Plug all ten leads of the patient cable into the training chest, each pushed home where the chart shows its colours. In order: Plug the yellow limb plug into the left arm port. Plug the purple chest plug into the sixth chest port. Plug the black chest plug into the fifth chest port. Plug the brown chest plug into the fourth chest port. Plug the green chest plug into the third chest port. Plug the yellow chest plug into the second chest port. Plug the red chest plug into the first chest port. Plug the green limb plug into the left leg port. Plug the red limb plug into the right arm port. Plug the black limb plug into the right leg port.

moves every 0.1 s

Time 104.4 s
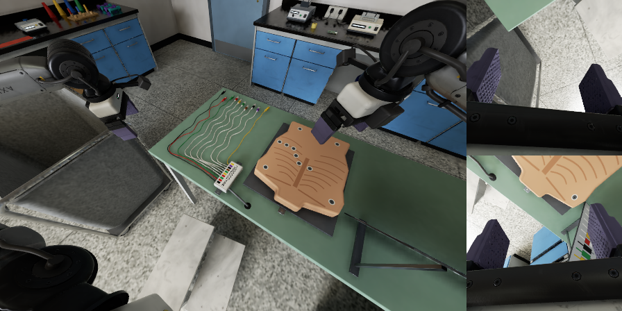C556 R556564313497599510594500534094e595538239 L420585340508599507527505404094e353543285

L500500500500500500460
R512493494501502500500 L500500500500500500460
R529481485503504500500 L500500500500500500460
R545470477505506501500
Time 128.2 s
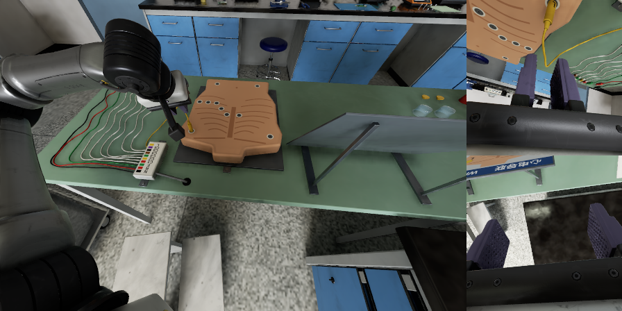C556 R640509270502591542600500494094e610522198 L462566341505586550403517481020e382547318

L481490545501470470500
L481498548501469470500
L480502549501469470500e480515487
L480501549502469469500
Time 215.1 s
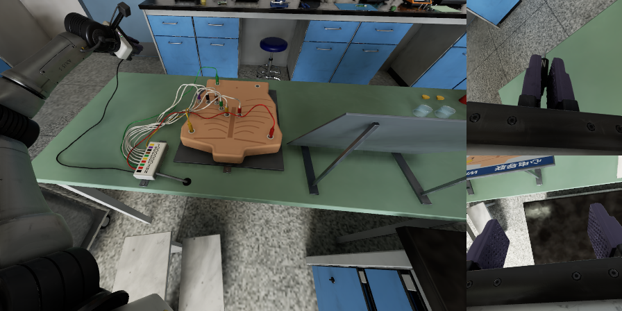C556 R640509270502591542600500494094e610522198 L410565425523552582554563445011e370559312

L571500487502528528500
L570500487502528528500
L570500487502528528500e526484517
L569500487502528527500e530483518
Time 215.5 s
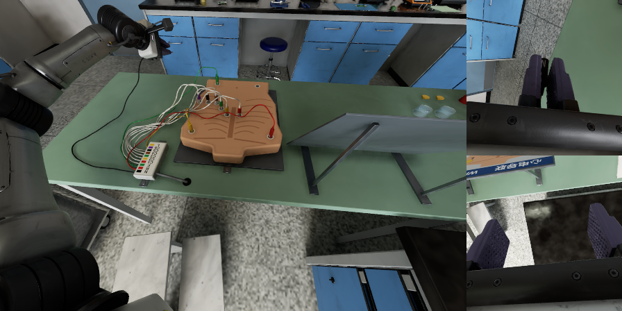C556 R640509270502591542600500494094e610522198 L439565419531560573501577436011e379554318

L569499487502528527500e534480517
L568501487502528527500
L568500487503528528500
L568500487503528528500
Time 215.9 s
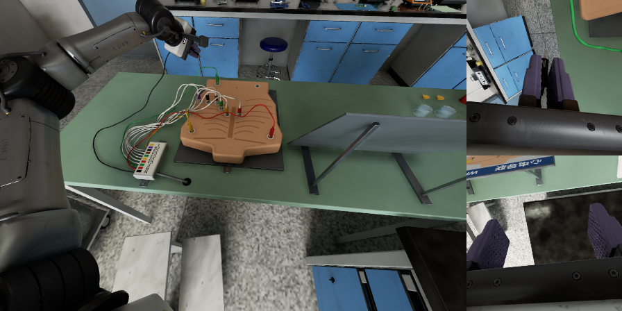C556 R640509270502591542600500494094e610522198 L467565414532571563447569450011e394547325

L568499487502528528500
L567500487502527527500
L567500487503527528500
L567500488503528528500e569484505
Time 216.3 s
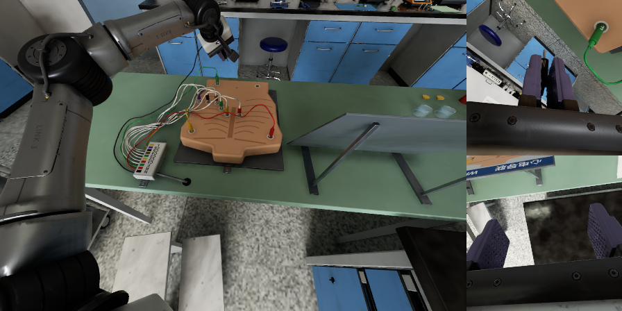C556 R640509270502591542600500494094e610522198 L494565409525580554411541480011e418540330

L567501488502528528500
L565508488502527527500
L559519488503525525500
L542533492502518518500
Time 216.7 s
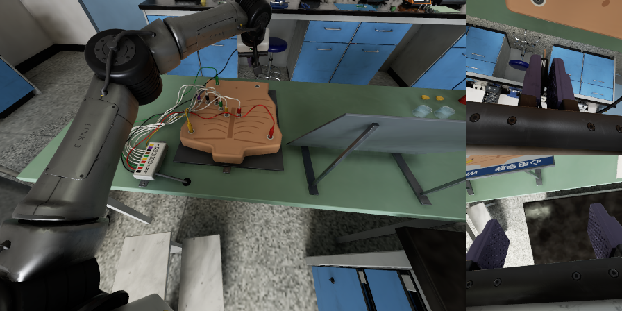C556 R640509270502591542600500494094e610522197 L520570404513586549402506517011e448539330

L524541496501510510500
L508537499501504504500
L502526499
L499513500
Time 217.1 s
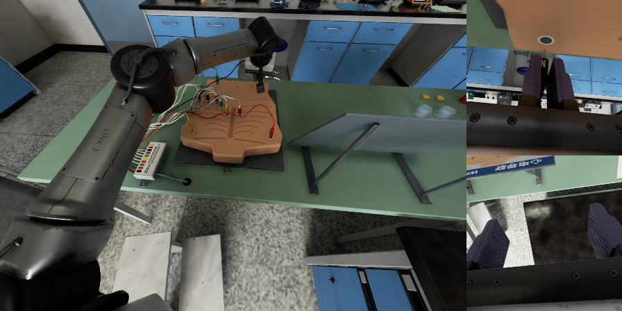C556 R640509270502591542600500494094e610522197 L524584403511586549402500522011e454545331

hold
hold
hold
hold
L499500500
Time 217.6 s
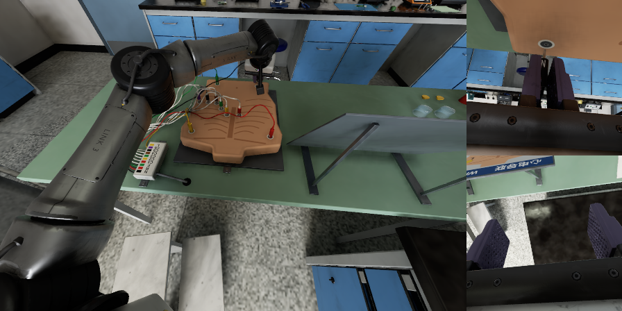C556 R640509270502591542600500494094e610522197 L524584403511586549402500522011e453545331

L499502500
L499505500
L500507500
L500509500
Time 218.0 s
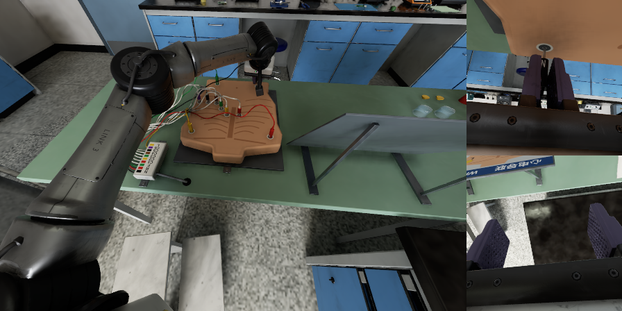C556 R640509270502591542600500494094e610522197 L523585403511586549402500522011e453546331

L500509499
L500510499
L500513499
L499513498
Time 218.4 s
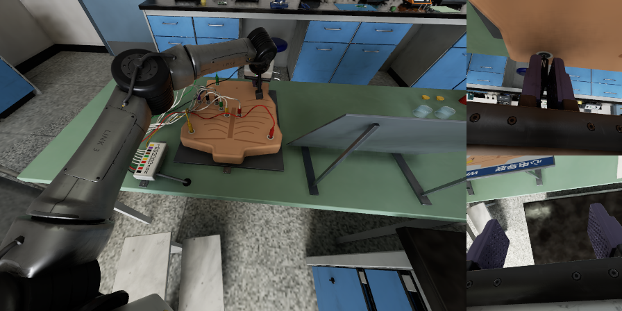C556 R640509270502591542600500494094e610522197 L523588403511586550402500522011e452547331

L499514498
L499514498
hold
hold
L499505498498500501510
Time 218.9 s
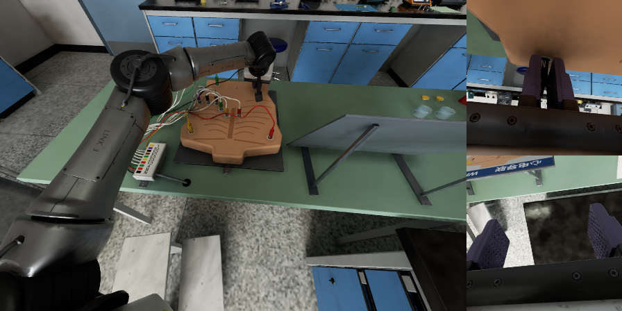C556 R640509270502591542600500494094e610522197 L523589403512585551402500522011e451547331

L500502499498500501509
L500501499
L500498498
L499484495
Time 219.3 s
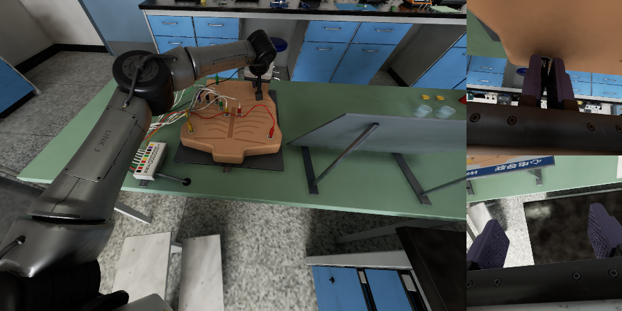C556 R640509270502591542600500494094e610522197 L523589403511586550402500522011e452547331

L498466491
L496443486
L492434480500500500540
L485439470500500500540e475462490
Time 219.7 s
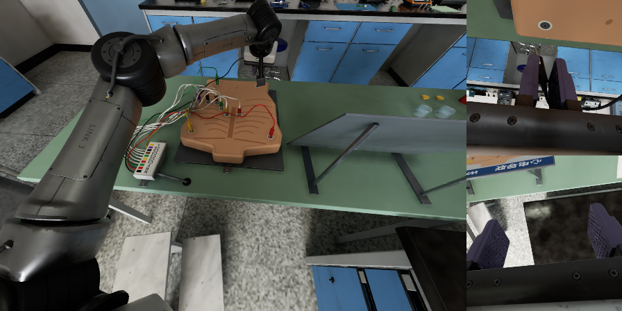C556 R640509270502591542600500494094e610522197 L522570398511586550402500522020e449538329

L479448460499500500540
L475458455
L475466457
L480475466
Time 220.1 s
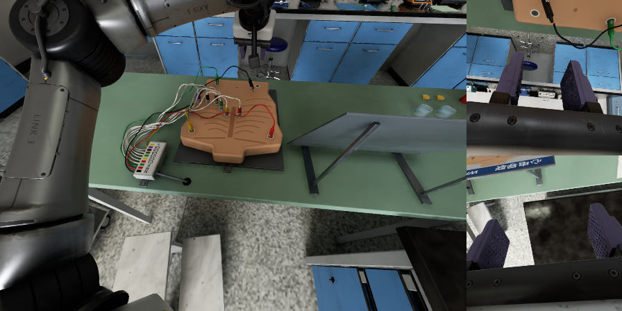C556 R640509270502591542600500494094e610522198 L512551381511586549402500522050e434525325

L486483475
L493491487
hold
L500500500
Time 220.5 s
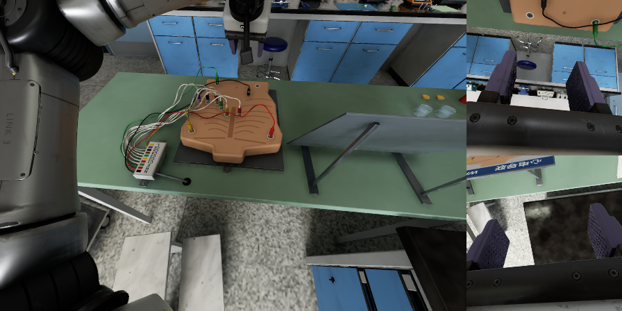C556 R640509270502591542600500494094e610522198 L508547374511586549402500522060e428522324

hold
hold
hold
L503518508494499501470
L506536517487497503500
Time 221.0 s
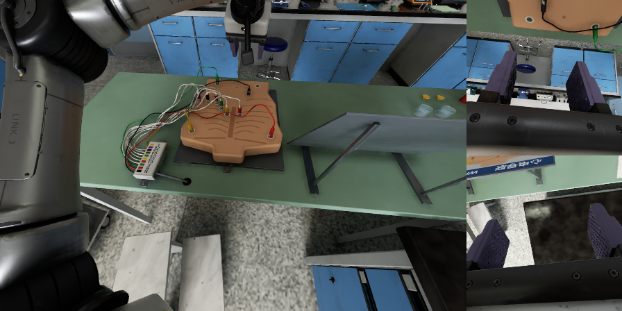C556 R640509270502591542600500494094e610522198 L509551376510589544402500521060e429523324

L508553524480495504500
L509557526478495503500
L508559527478495503500
L508554524480496503500
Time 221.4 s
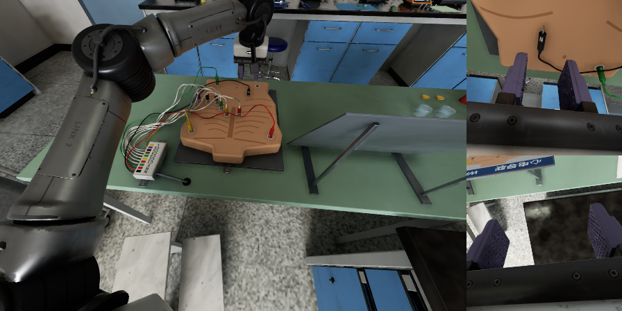C556 R640509270502591542600500494094e610522198 L512574387503599515401501514034e444537330

L507544519484496503500
L505532514488497502500
L503517508
L501506503498500501500
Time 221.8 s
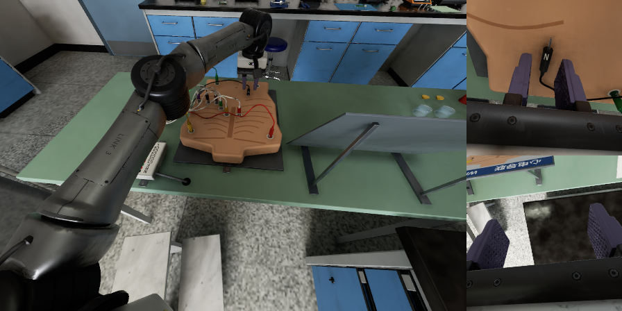C556 R640509270502591542600500494094e609522198 L514585391500600500401500511030e461548329

hold
hold
L499507503
L498515505
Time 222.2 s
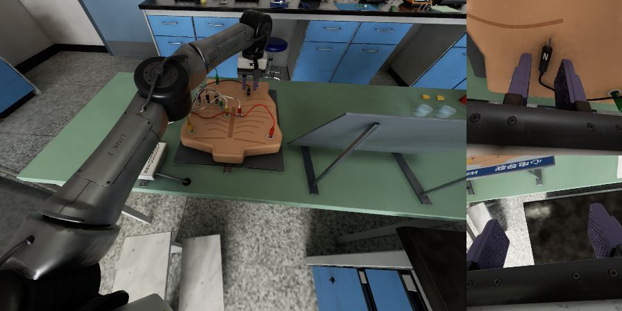C556 R640509270502591542600500494094e610522198 L514587392500600500401500511030e463549329

L498519504
L498515502500500500470
L499510500
hold
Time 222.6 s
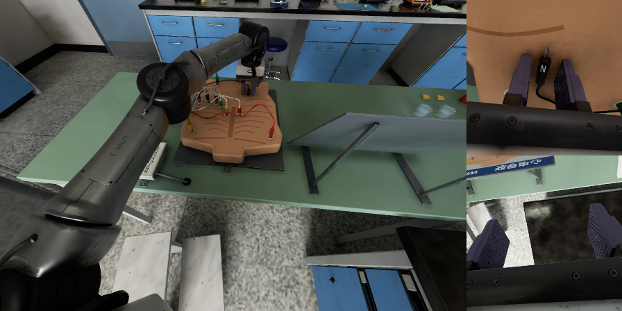C556 R640509270502591542600500494094e610522198 L513593393499600500401499511028e462552330

hold
hold
hold
hold
hold
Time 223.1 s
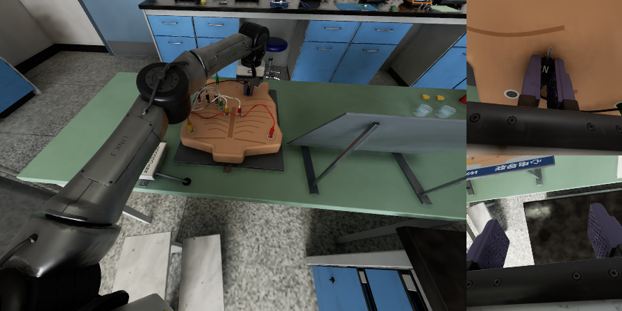C556 R640509270502591542600500494094e610522198 L514593393500600500401500511011e462552330

L500497500
L498485498
L495470496500499500500
L488453494500496500500
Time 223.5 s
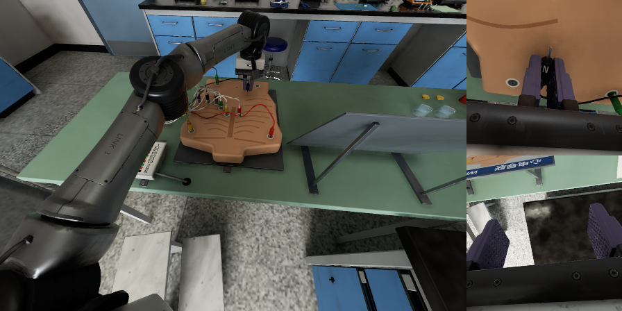C556 R640509270502591542600500494094e610522198 L512585392500600501400500510011e460549330

L481445494500490500500e483467496
L467451497500478500500
L456465501500467500500
L449482505499460500500
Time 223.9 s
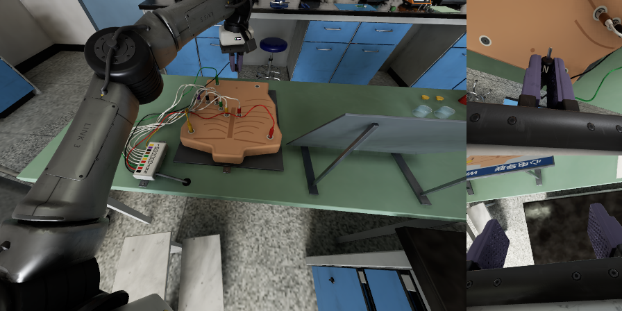C556 R640509270502591542600500494094e610522197 L498567391500600501403500475011e449538329

L449493506499458500500
L451500507500458500500
L453501508500458500500
L452501508500458500500
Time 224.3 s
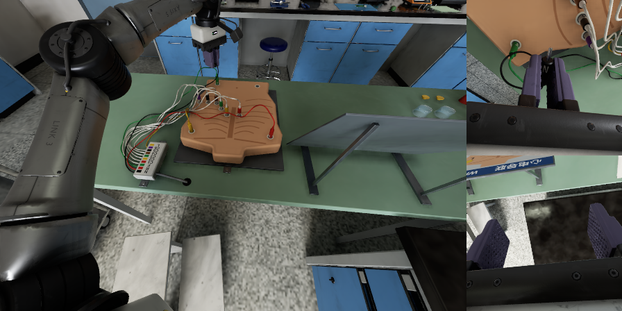C556 R640509270502591542600500494094e610522197 L478566394500600500434500424011e431536330

L451501508500458500500
L451501508500458500500e468498496
L451502508500458500500
L452501508500458500500
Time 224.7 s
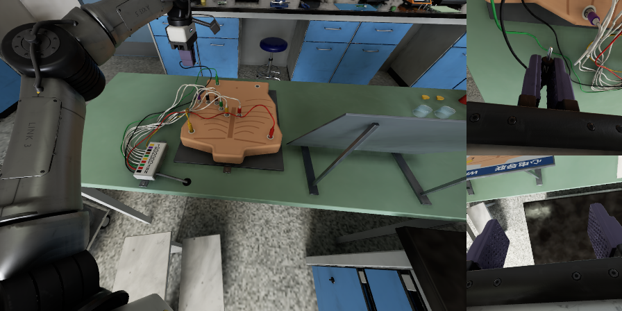C556 R640509270502591542600500494094e610522197 L458567397500600500488500401011e418536329

L452501508500458501500
L451501508500458501500
L452501508500458500500
L452501508500458500500
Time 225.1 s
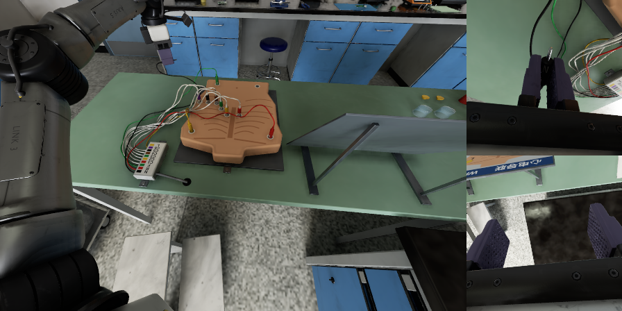C556 R640509270502591542600500494094e610522197 L438567401500600499547499412011e408538327

L452502508500458500500
L451505508500458501500
L450511509500458501500
L453523511500460500500
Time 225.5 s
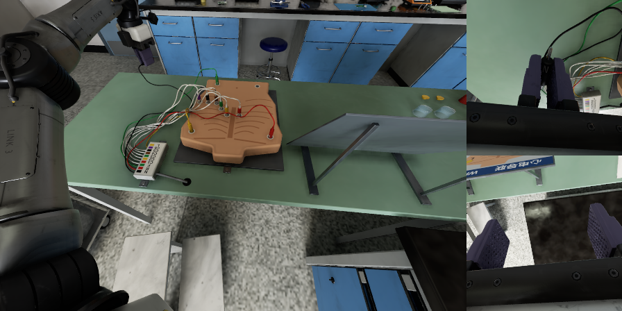C556 R640509270502591542600500494094e610522197 L417571404500600499589500454011e402540326

L457537512500465500500e492516501
L469550511500477500500
L482558510501489501500
L491557509
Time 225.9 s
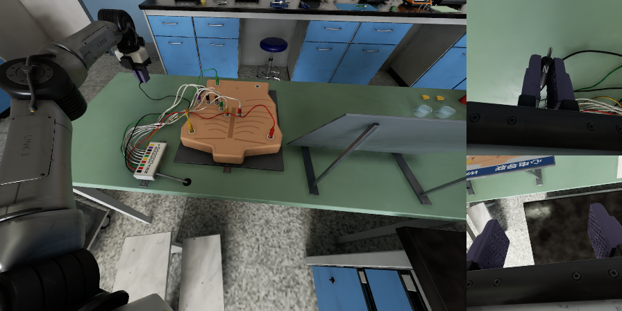C556 R640509270502591542600500494094e610522197 L406592409500600499598500481011e400549328

L495548507
L497535504
L499524502
L500512501500500499500
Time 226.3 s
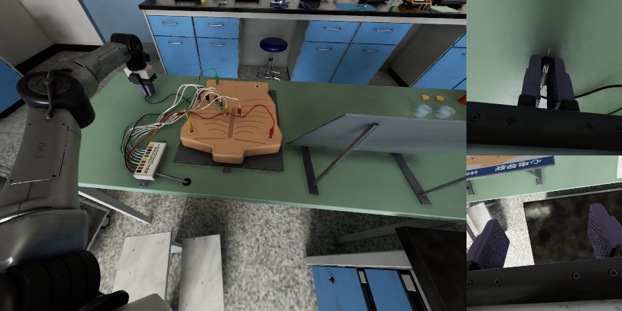C556 R640509270502591542600500494094e610522197 L405605410500600500598500481011e399556329

hold
hold
hold
hold
L500500500500500500511
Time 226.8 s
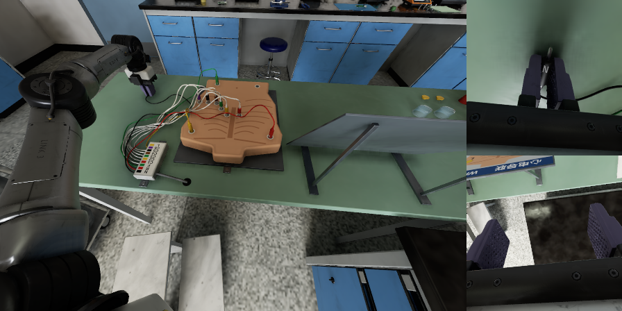C556 R640509270502591542600500494094e610522197 L405605411500600499598500481011e400557329

hold
hold
hold
L500498500501500500500
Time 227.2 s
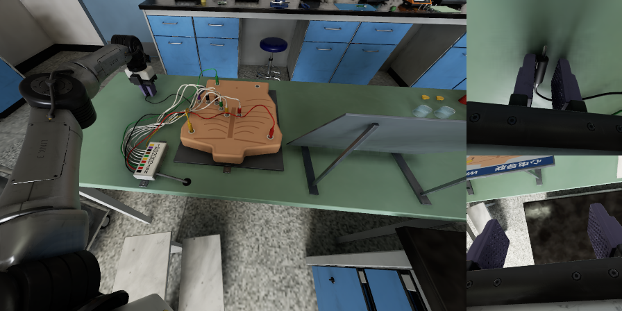C556 R640509270502591542600500494094e610522197 L405605411500600500598500481022e400557329

L499491500506500499500
L499484501513500498500
L497484501522500496500e448498473
L497488501530500495497
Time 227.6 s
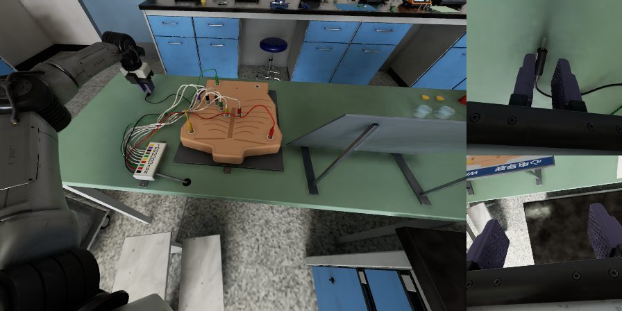C556 R640509270502591542600500494094e610522197 L404600411504597522598500481022e387554323

L498491501535500493500
L500491501538500492500
L499491501538500492500
L499491501536500493500
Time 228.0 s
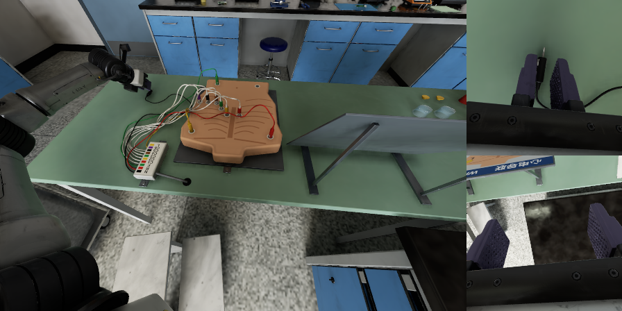C556 R640509270502591542600500494094e610522197 L404596412512572568598500482019e366563308

L499493501530500494500
L499495500522501496500
L499497500513501497500
hold
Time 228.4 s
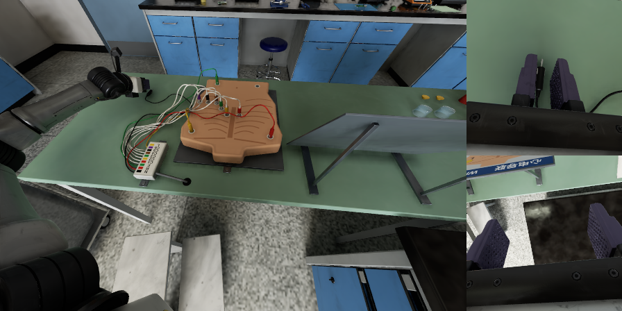C556 R640509270502591542600500494094e610522197 L404594412516550585598500481019e359569300

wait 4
L500501499
hold
hold
L500501500
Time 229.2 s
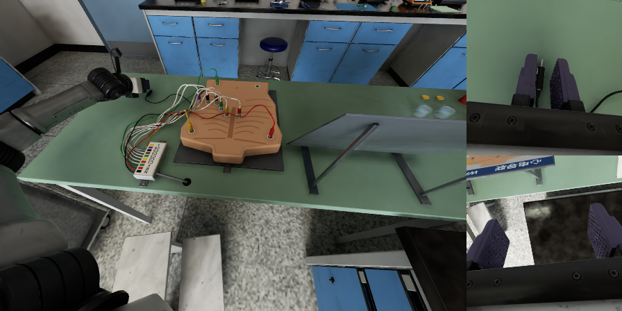C556 R640509270502591542600500494094e610522197 L404594411516550585598500481019e358569300

L500508501
L501516501500501500500
L501519501500502500500
L500516501
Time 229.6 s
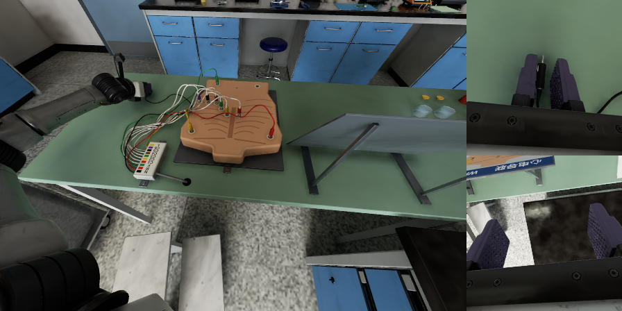C556 R640509270502591542600500494094e610522197 L404599412518551584598500480019e359570300

L500511501500501500500
L500507501500501500481
hold
L500503500
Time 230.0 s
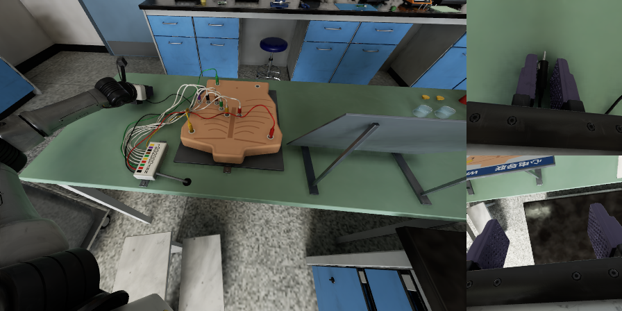C556 R640509270502591542600500494094e610522197 L404602412519550584598500479019e359570300

hold
hold
hold
L501500500
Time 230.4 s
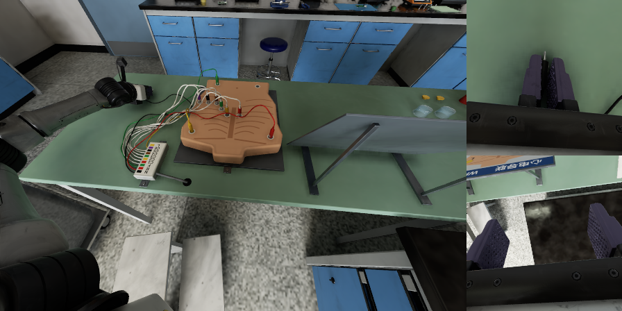C556 R640509270502591542600500494094e610522197 L404602412518550584598500479011e359570300

L502487500
L505470499
L510450499501502502500
L515440500501505505500
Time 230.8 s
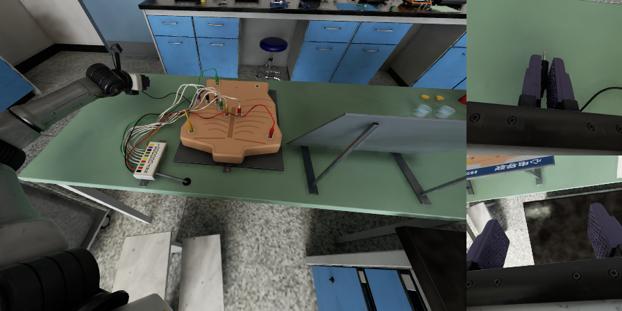C556 R640509270502591542600500494094e610522197 L407588412519550584597502477011e359569300

L528439500502511512500
L540446498504518518500
L552460497506525524500e518478517
L557474496506529527500
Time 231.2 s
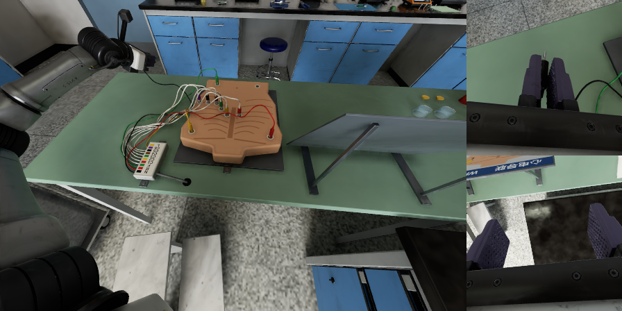C556 R640509270502591542600500494094e610522197 L424568411528552581583530452011e364562306

L558485496506530529500
L558494495506530530500
L557498495507531530500
L557500495506531530500
